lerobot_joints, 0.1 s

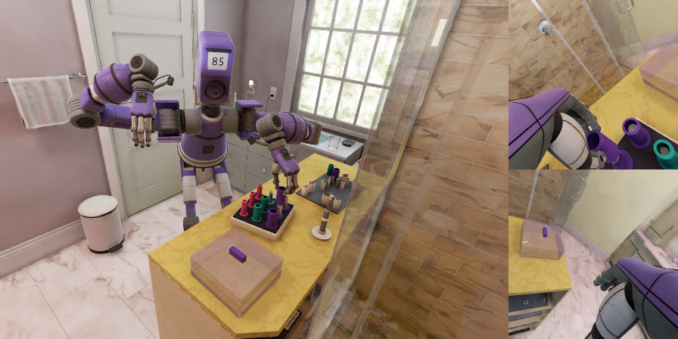R joints 158 67 -65 124 95 -110 63, 419 -251 289, 0 0 -100, 99 -14 0, 96, tips 15 -12 123, 21 106 124, 4 106 125, -13 107 122. L joints 133 41 -75 107 60 -104 82, 593 164 148, 0 0 -100, -90 -43 0, 26, tips 15 -27 124, 24 -68 125, 6 -69 125, -10 -42 56. Torso joints 218. Base. Camera 1283 -199 621, -83 31 -47, 30 95 8
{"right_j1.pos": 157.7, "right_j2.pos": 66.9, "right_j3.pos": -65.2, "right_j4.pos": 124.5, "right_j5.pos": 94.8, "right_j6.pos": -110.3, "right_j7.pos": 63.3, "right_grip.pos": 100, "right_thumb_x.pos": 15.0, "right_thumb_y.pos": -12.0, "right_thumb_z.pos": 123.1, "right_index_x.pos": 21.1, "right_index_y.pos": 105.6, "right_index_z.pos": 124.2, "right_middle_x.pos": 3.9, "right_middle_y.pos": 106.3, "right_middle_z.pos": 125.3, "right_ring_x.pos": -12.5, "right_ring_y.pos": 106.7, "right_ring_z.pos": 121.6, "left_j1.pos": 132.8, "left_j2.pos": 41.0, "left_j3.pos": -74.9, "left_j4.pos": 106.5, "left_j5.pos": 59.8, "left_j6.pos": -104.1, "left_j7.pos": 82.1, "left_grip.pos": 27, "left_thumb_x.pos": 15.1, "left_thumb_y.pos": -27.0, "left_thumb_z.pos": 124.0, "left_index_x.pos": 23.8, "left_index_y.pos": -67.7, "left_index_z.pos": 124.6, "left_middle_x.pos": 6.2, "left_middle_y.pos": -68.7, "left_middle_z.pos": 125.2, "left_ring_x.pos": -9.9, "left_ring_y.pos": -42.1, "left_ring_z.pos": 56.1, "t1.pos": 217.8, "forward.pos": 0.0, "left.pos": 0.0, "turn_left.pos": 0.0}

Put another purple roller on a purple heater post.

{"right_j1.pos": 157.7, "right_j2.pos": 67.0, "right_j3.pos": -65.2, "right_j4.pos": 124.5, "right_j5.pos": 94.8, "right_j6.pos": -110.3, "right_j7.pos": 63.3, "right_grip.pos": 100, "right_thumb_x.pos": 14.9, "right_thumb_y.pos": -12.0, "right_thumb_z.pos": 123.1, "right_index_x.pos": 21.1, "right_index_y.pos": 105.6, "right_index_z.pos": 124.3, "right_middle_x.pos": 3.9, "right_middle_y.pos": 106.3, "right_middle_z.pos": 125.3, "right_ring_x.pos": -12.6, "right_ring_y.pos": 106.7, "right_ring_z.pos": 121.6, "left_j1.pos": 132.6, "left_j2.pos": 41.2, "left_j3.pos": -75.0, "left_j4.pos": 106.8, "left_j5.pos": 59.7, "left_j6.pos": -104.0, "left_j7.pos": 82.1, "left_grip.pos": 12, "left_thumb_x.pos": 15.9, "left_thumb_y.pos": -35.8, "left_thumb_z.pos": 122.2, "left_index_x.pos": 23.3, "left_index_y.pos": -63.5, "left_index_z.pos": 123.7, "left_middle_x.pos": 6.0, "left_middle_y.pos": -62.9, "left_middle_z.pos": 122.9, "left_ring_x.pos": -9.9, "left_ring_y.pos": -42.1, "left_ring_z.pos": 56.0, "t1.pos": 217.8, "forward.pos": 0.0, "left.pos": 0.0, "turn_left.pos": 0.0}
